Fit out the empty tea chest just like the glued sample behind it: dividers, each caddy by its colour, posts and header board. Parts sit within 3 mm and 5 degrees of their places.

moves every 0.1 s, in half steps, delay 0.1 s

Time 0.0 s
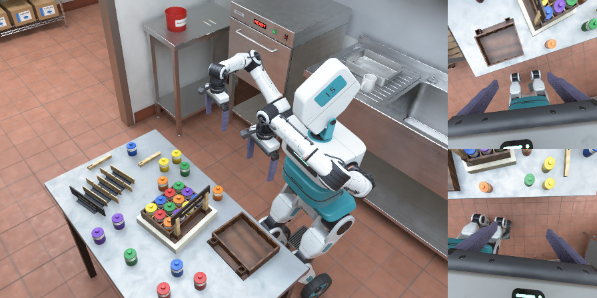C543 R507781594500600500449500586128e547737653 L550772512500600500449500586128e604730467

hold
R500496500 L500496500
R500484500e500484500 L500484500e500484500
R500466500e500466500 L500466500e500466500
R500454500e501456498 L500454500e499456502
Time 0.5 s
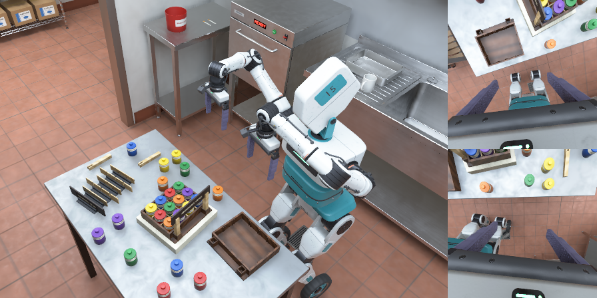C543 R507779594500600500449500586128e547735653 L550769512500600500449500586128e604729467

R500450500e502454497 L500450500e499456504
R500454500e501458498 L500456500e501458503
R500458500e500460500 L500460500e500460500
R500462500e500460500 L500460500e500460500
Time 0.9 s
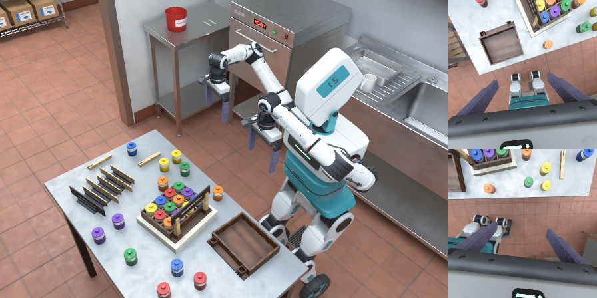C543 R507768594500600500449500586128e547726653 L550759512500600500449500586128e604720468

R500462500e500460500 L500460500e500460500
R500462500e499462502 L500462500e501460498
R500468500e498464503 L500468500e501462496
R500482500e498474503 L500480500e500472493
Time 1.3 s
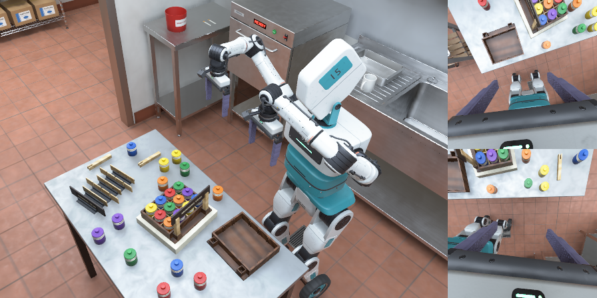C543 R507760594500600500449500586128e547717653 L550750512500600500449500586128e604711468

R500494500
hold
hold
hold
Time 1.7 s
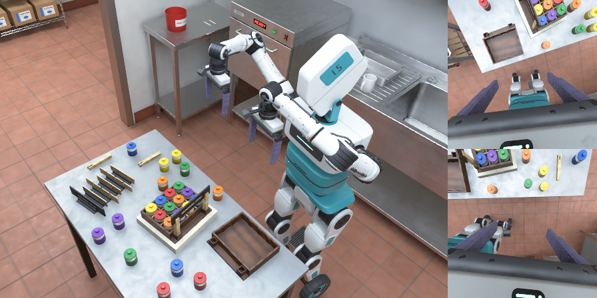C543 R507758594500600500449500586128e546714653 L550749512500600500449500586128e604707467

hold
L506506487
L512514472
L519522450
L525530435
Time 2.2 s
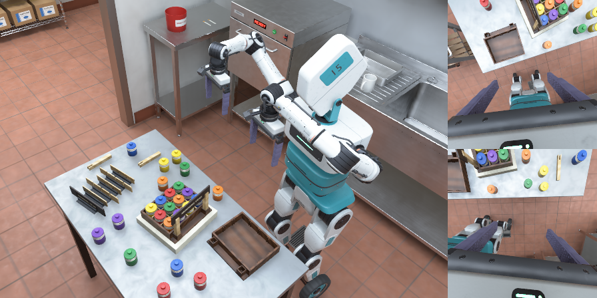C543 R507758594500600500449500586128e547714653 L551750510500600500449500586128e605708464

L533538419
L538544405e558534425
L541546397e565536428
L543548397e566542434
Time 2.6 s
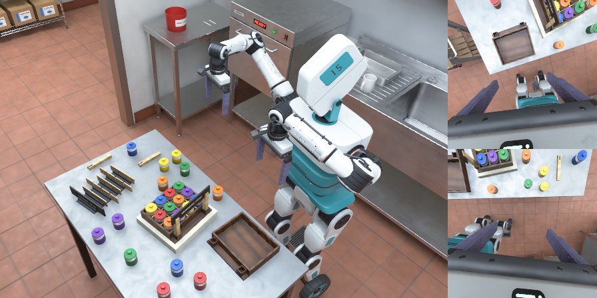C543 R507758594500600500449500586128e547714653 L558758492499600500449500586128e615715449

L543548397e569546441
L542548395e568548449
L542548395e568548457
L542548398e568546464
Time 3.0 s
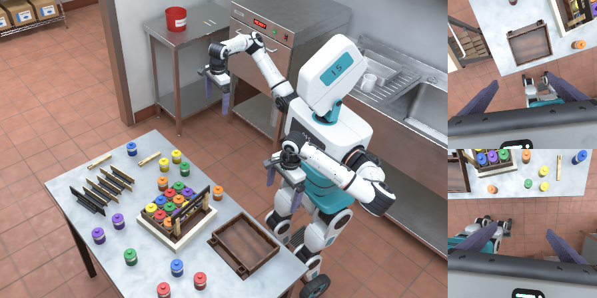C543 R507758594500600500449500586128e547714653 L567769469499600500449499586128e630725436

L542548398
L541548397
L541546397
L540544402
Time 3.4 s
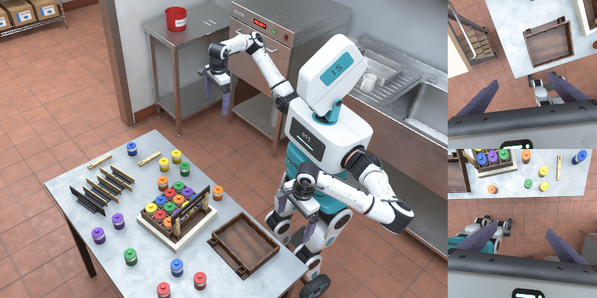C543 R507758594500600500449500586128e547714653 L576779447500600501449499586128e645735429

L535540415
L527532431
L518522452e524510500
L511514469
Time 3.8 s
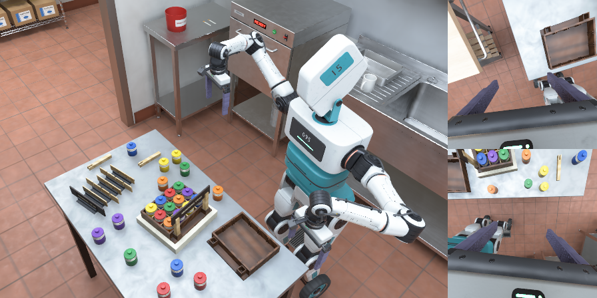C543 R507758594500600500449500586128e547714653 L584788428500600501449499586128e655743427

L506506485
L502502494
hold
hold
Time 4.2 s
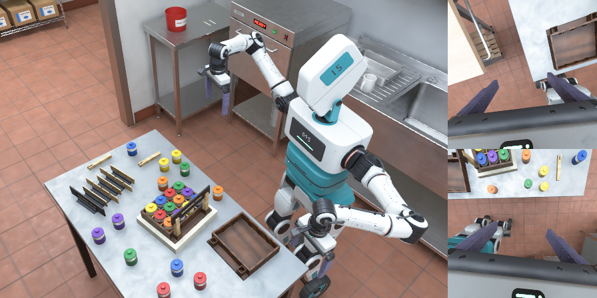C543 R507758594500600500449500586128e547714653 L585790424500600500449500586128e657744427

hold
L500500500500502500500 B500500494
B500500484
B500500473
R501500503 L498500503 B500500463
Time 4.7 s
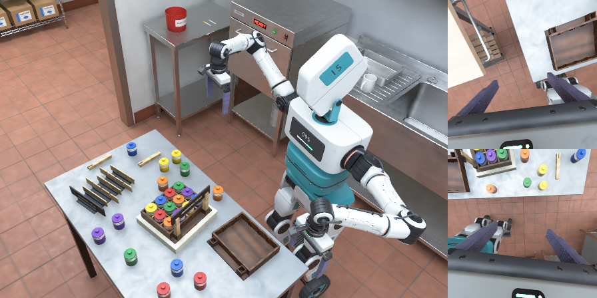C543 R508758596500600500451500587128e549714655 L582790425500600500451500587128e654744426

B500500453
B500500444
B500500436
R501500503 L499498502 B500500430
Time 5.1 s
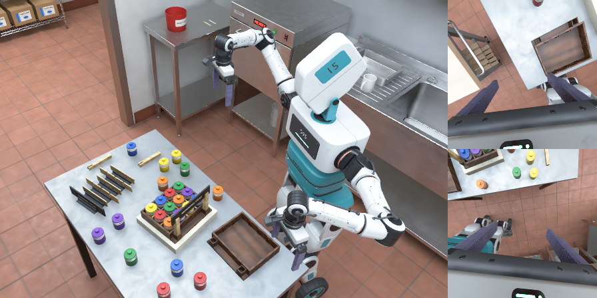C543 R514758613500600500463500593128e562714666 L564790433500600500464500593128e636744424

B500500426
B500500424
B500500422
B500500422
